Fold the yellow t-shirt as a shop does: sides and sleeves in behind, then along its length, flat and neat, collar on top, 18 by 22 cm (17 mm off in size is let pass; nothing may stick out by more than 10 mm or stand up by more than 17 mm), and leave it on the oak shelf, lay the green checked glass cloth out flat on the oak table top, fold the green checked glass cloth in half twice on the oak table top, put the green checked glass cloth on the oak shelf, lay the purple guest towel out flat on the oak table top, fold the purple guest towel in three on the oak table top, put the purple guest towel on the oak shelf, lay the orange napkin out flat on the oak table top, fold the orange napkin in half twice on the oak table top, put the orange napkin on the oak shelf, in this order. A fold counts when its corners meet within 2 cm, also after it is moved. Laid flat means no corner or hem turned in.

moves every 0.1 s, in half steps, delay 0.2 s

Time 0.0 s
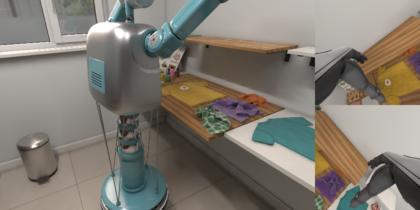C524 R595465503500600500577500564096t515488623i521606624m504606625e554476455 L532460569500600500423500436096t515512623i521394624m504394625e464463567

hold
B500505497
B502517488
B504532477
B505544469
B506551464
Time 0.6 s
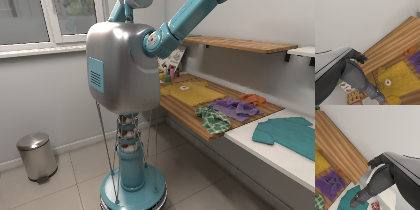C524 R593465503500600500579500562096t515488623i521606624m504606625e551476456 L532460570500600500421500438096t515512623i521394624m504394625e463463570

B506552464
B505546468
B504535475
B502520486
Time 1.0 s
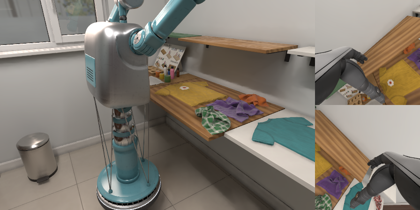C524 R579465508500600500585500553096t515488623i521606624m504606625e534476464 L525460581500600500415500447096t515512623i521394624m504394625e458463586

hold
hold
hold
hold
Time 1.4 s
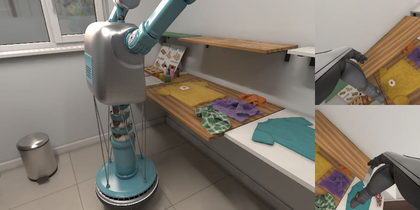C524 R575465510500600500587500550096t515488623i521606624m504606625e526476468 L524460585500600500413500450096t515512623i521394624m504394625e456463595

hold
hold
hold
E501501
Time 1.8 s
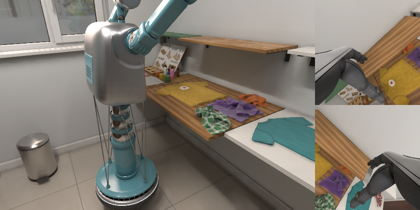C524 R575465509500600500587500550096t515488623i521606624m504606625e527476468 L524460585500600500413500450096t515512623i521394624m504394625e457463594

E513509
E531520
E542528
E534523
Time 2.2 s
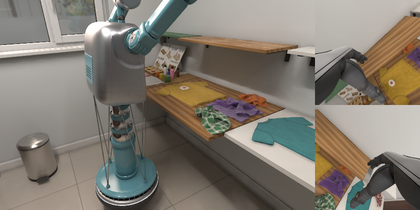C524 R575465509500600500587500550096t515488623i521606624m504606625e527476468 L524460585500600500413500450096t515512623i521394624m504394625e457463594

hold
hold
hold
hold
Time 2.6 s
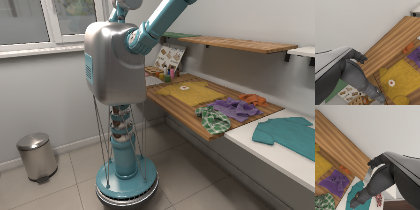C524 R575465509500600500587500550096t515488623i521606624m504606625e527476468 L524460584500600500413500450096t515512623i521394624m504394625e457463594

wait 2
L500508504t500499500i500501500m500502500
L499520509t500493501i500507501m500507500
L495540520t500489501i500512501m500512500
L492562530t500485501i500514501m500512500
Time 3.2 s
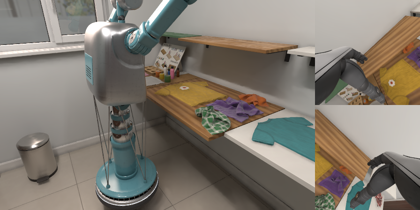C524 R575465509500600500587500550096t515488623i521606624m504606625e527476468 L524461585500600500413500450096t515512623i521395624m504394625e456463596

L491580536t500487500i500512500m500512500
L489590540t500488500i500511500m500512500e469512595
L489594540t500487500i500511500m500512500e470516584
L489594540t500487500i500511500m500512500e475522576
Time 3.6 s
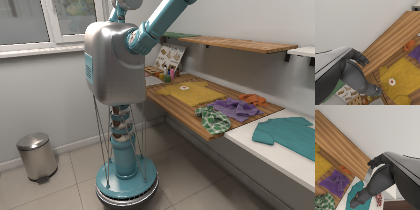C524 R575465509500600500587500550096t515488623i521606624m504606625e527476468 L523473590500600500413500450072t515497624i521410626m504408625e451463615

L489594540t500489500i500511500m500512500e481526570
L491594541t500497500i500503500m500502500e482530563
L490594542t501485497i500510498m500505499e482532559
L490594542t500499500i500502500m500503500e483532555
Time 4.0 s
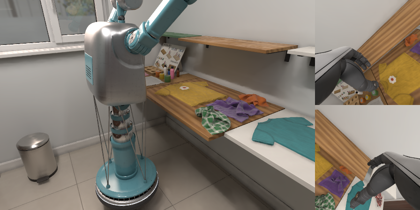C524 R575465509500600500587500550096t515488623i521606624m504606625e527476468 L521493599500600500413500450043t515482624i521424626m504423625e445467632

L491592541t500494499i500507499m500504499
L491592541t501485496i500512497m500508498
L491592541t500503500i500498500m500500501
L490594542t499507501m500499501
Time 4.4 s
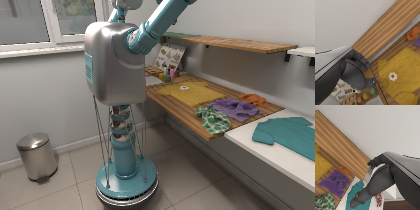C524 R575465509500600500587500550096t515488623i521606624m504606625e527476468 L518514608500600500413500450031t516475624i521430625m504428625e441474644

L490594542e485538538
L491592541m500499500
L489592540
L490592542
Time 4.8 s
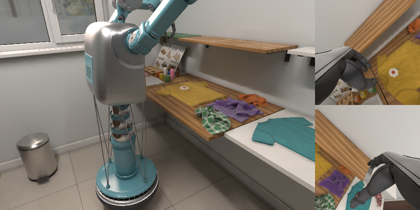C524 R575465509500600500587500550096t515488623i521606624m504606625e527476468 L516534617500600500413500450032t515477624i521429625m504429625e439483653

L490592542e489544531
L491592541
L491592541
L491592541
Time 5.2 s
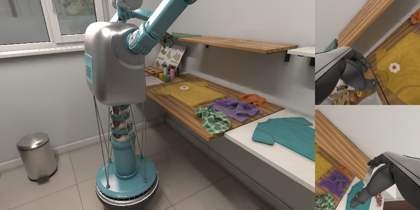C524 R575465509500600500587500550096t515488623i521606624m504606625e527476468 L514554626500600500413500450035t515478624i521428625m504428625e437493660

L490586538
L491574532e490538517
L494550522e495522509
L497526512
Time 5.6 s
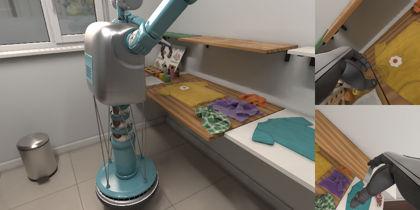C524 R575465509500600500587500550096t515488623i521606624m504606625e527476468 L512573634500600500413500450035t515478624i521428625m504428625e435504666

L499512506
hold
hold
hold
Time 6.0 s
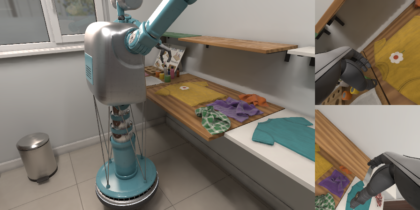C524 R575465509500600500587500550096t515488623i521606624m504606625e527476468 L511581638500600500413500450035t515478624i521428625m504428625e434508667

hold
R500500504502500501500
R502500513508500502500
R502502520514500503500
R503502527519502504500
R502502533524502507500
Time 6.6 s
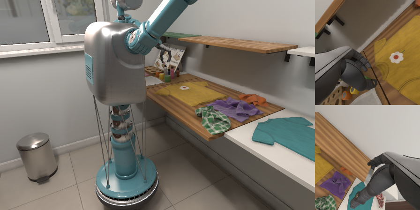C524 R575465511499600504587499550096t515488623i521606624m504606625e527476468 L511581638500600500413500450035t515478624i521428625m504428625e434508667

R501500542531502511500
R497498549538502515500e509516489
R492496553543502518500e509518484
R489490556547504522500e512522484
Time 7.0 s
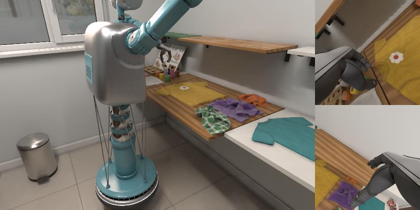C524 R575465520493597523588495548096t515488623i521606624m504606625e529479467 L511581638500600500413500450035t515478624i521428625m504428625e434508667

R485484558551504532500e514524487
R479476557556502539500e515526486
R475468552559502545500e514530483
R472460544560502555500e514532480
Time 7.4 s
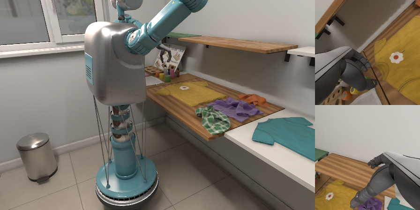C524 R572462533476580555590496544096t515488623i521606624m504606625e531483465 L511581638500600500413500450035t515478624i521428625m504428625e434508667

R470452536562500565500e514534480
R470444524561498574500e512536479
R475438511561494583500e512538479
R481432496560490592500e509538475
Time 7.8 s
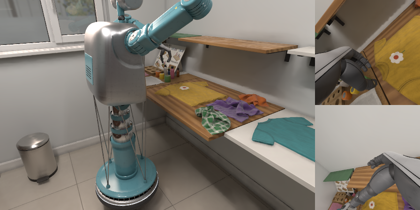C524 R564451543452532582588515545096t515488623i521606624m504606625e534489461 L511581638500600500413500450035t515478624i521428625m504428625e434508667

R490430481560486601500
R501434466556482608500
R516440456553474613500
R529450450551468617500
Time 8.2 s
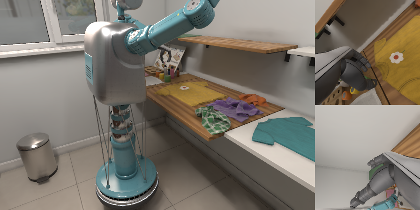C524 R561433541449459576561545565096t515488623i521606624m504606625e536497456 L511581638500600500413500450035t515478624i521428625m504428625e434508667

R545466454549464623500
R559486469548462625500
R566498489547464619500
R563498504546466612500
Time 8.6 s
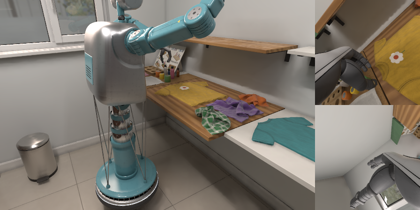C524 R570422530498409542498542591096t515488623i521606624m504606625e536505451 L511581638500600500413500450035t515478624i521428625m504428625e434508667

R552498514545466606500
R545510521544466604500
R542528531542466605500
R538552547536466606500
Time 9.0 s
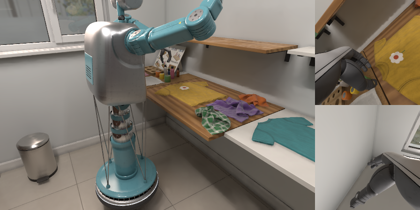C524 R585423531563425521458490590096t515488623i521606624m504606625e537508451 L511581638500600500413500450035t515478624i521428625m504428625e434508667

R527572557529470606500
R513588563523474605500
R495600562517480602500e505480524
R481610558512486599500e503480523
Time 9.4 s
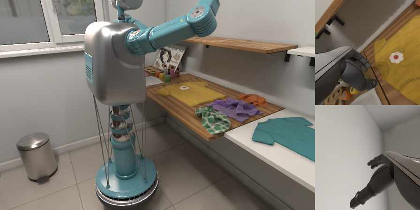C524 R593437541595484528469438572096t515488623i521606624m504606625e540505456 L511581638500600500413500450035t515478624i521428625m504428625e434508667

R467614553508492595500e503480523
R457614542501498591500e503482523
R451614529496504583500e504486521
R448618519490510577500e504492516
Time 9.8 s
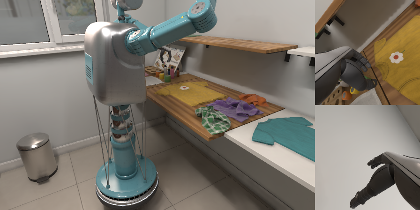C524 R588463554580547537515425564096t515488623i521606624m504606625e541501461 L511581638500600500413500450035t515478624i521428625m504428625e434508667

R450620503489514572500e504496514
R452614491486518565500e504500509
R454604483482522559500
R455590479483522550500
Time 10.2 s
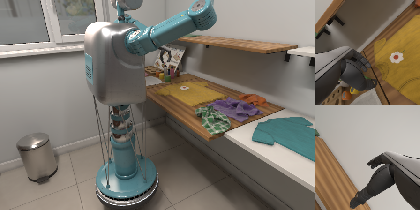C524 R575490556545585528556449565096t515488623i521606624m504606625e542499464 L511581638500600500413500450035t515478624i521428625m504428625e434508667

R457578475483522541500
R462564474483520534500
R468550475484516528500
R475538479485514522500
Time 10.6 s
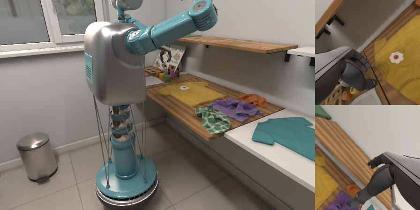C524 R565509551516598512579481558096t515488623i521606624m504606625e542500465 L511581638500600500413500450035t515478624i521428625m504428625e434508667

R479528484488512516500
R485520489491508511500
R492510493
R498504496499502502500
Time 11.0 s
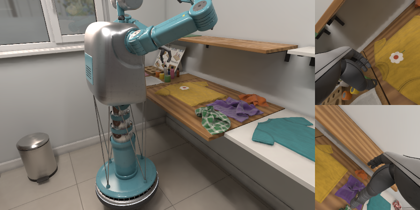C524 R559517546502600501586498551096t515488623i521606624m504606625e543500466 L511581638500600500413500450035t515478624i521428625m504428625e434508667

hold
hold
R501508503t500502501i500498501m500497500 L500502500m500499500
R501522503t500508501i500492501m500492500 L502506501
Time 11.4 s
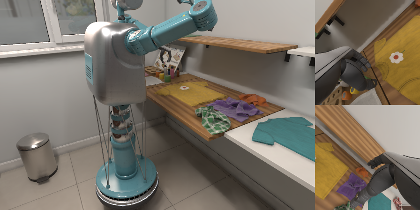C524 R558518545500600500587500549096t515488623i521606624m504606625e543500466 L511581638500600500413500450035t515478624i521428625m504428625e434508667

R501546505t500511501i500489501m500488500 L503512499
R503566506t500512500i500487500m500488500 L503518499
R504586509t500512500i500489500m500488500 L503524502
R503596511t500512500i500489500m500488500 L503528502
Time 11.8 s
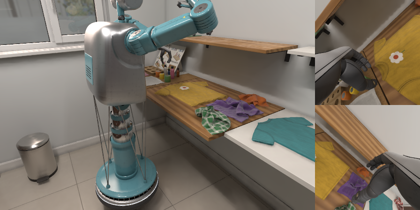C524 R558525546500600500587500549084t515497624i521596626m504597625e544502466 L511582638500600500413500450035t515478624i521428625m504428625e435508667

R503600511t500514500i500488500m500488500e508538491 L503530502
R503600511t500513500i500489500m500488500e507536495 L503528502
R503602511t500511500i500489500m500489500e510538499 L504528500
R503602511500498500500t500507499i500495499m500497499 L504528500
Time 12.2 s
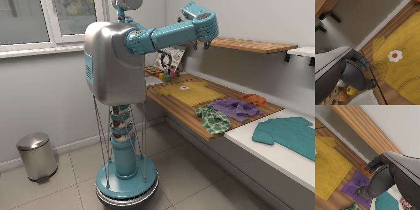C524 R559546548500600500587500549054t515512624i521581625m504582625e546511464 L512589638500600500413500450035t515478624i521428625m504428625e437512668

R503600511t500498500i500498500m500499500 L503530502e505528503
R503598511t500501500i500499500m500498500 L503528502e501532505
R503598511t501511498i500491499m500495499 L503530502
R503594511t500501500i500498500m500499500 L505534503
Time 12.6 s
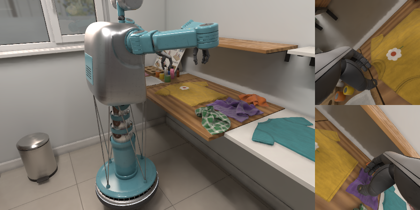C524 R560567551500600500586500550041t515519624i521574625m504576625e547519465 L513595638500600500413500450035t515478624i521428625m504428625e439516668

R504588509t500505500i500496500m500498500 L506538501
R506584510t499496501i500504501m500500501e504532516 L506542501
R506580510 L506546501
R506578510i500503500 L505546503
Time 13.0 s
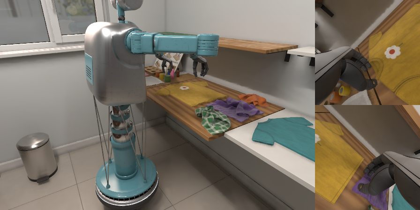C524 R561587553500600500586500550031t516524624i521569625m504572625e549529467 L514602639500600500413500450035t515478624i521428625m504428625e441521668

R507578508 L505548503
R505578507 L508546502
R504576509 L508546502e517524494
R506576510e500534523 L508546502e517522494
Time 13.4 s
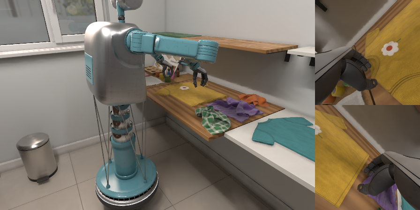C524 R562604555500600500586500550035t515522624i521572625m504572625e550537471 L516612639500600500413500450035t515478624i521428625m504428625e444527667

R507570508e499530522 L506542501
R505558507e497528521 L505534503
R501542505 L502524501
R501524503 L502516501
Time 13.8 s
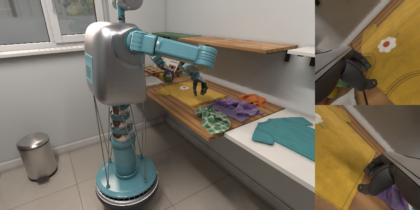C524 R563620557500600500587500550035t515522624i521572625m504572625e549544475 L517622640500600500413500450035t515478624i521428625m504428625e447533666

R502510501
hold
hold
hold
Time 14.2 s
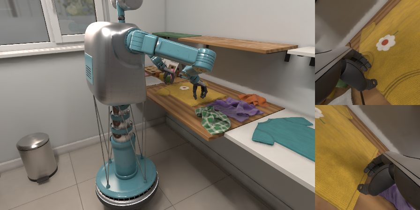C524 R563625557500600500587500550035t515522624i521572625m504572625e549548477 L517624640500600500413500450035t515478624i521428625m504428625e448535665

L500502500
R500502500 L500504500
R500508500 L500508500
R500514500 L500512500
R500516500 L500516500
R500518500 L500518500
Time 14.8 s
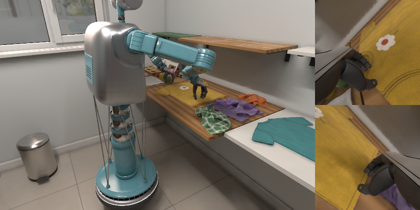C524 R563625557500600500587500550035t515522624i521572625m504572625e549548477 L517625640500600500413500450035t515478624i521428625m504428625e448536665

R500518500 L498518499
R500518500 L500518500
R500516500 L500516500
R500514500 L501514498
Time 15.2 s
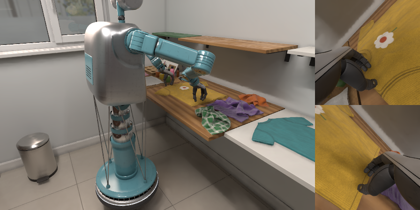C524 R563629557500600500587500550035t515522624i521572625m504572625e548550478 L517629640500600500413500450035t515478624i521428625m504428625e449538665

R498510499 L500510500
R500506500
L499502502
L500502500
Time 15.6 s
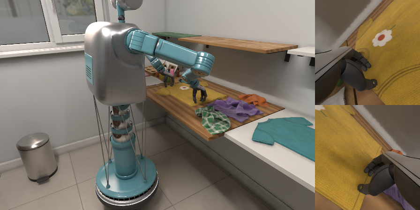C524 R563632557500600500587500550035t515522624i521572625m504572625e548552479 L517632640500600500413500450035t515478624i521428625m504428625e449540664

hold
hold
R500504500 L500504500
R500508500m500501500 L500506500
L500506500
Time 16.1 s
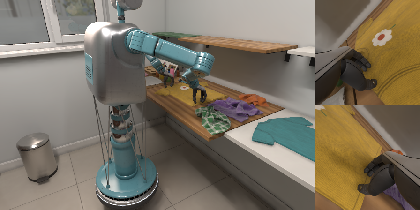C524 R563632557500600500587500550035t515522624i521572625m504572625e548552479 L517632640500600500413500450035t515478624i521428625m504428625e449541664

hold
Lt501500501i500499501
hold
Rt500502500i500498500m500498500 Lt501498501i500501501m500502501
Rt500505500i500496500m500496500 Lt500494500i500505500m500504500
Ri500496500m500496500 Li500506500m500505500
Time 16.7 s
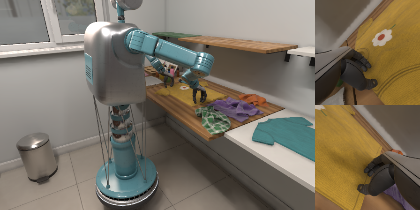C524 R563632558500600500587500550035t515521624i521572625m504572625e548552479 L517632640500600500413500450035t515478625i521429626m504428625e449541664

Ri500495500m500496500 Lt500493500i500507500m500505500
Rt500504500i500495500m500496500 Lt500494500i500506500m500505500
Rt500504500i500495500m500496500 Lt500494500i500507500m500505500
Rt500504500i500495500m500496500 Lt500494500i500507500m500505500
